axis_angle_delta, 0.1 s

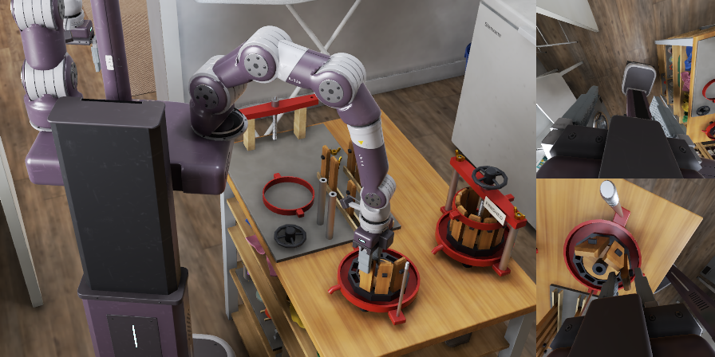R -79 -556 144, 0 -1 -100, -83 56 0, 32. L 345 225 386, 0 0 -100, 0 -100 0, 94. Base. Camera -1302 -405 1408, 77 6 -64, 8 -100 1

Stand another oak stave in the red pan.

right position: 0.0 0.0 2.1
left position: 0.0 0.0 0.0; rotation: -0.95 0.21 0.24 0.1
base: 0.0 0.0 0.0
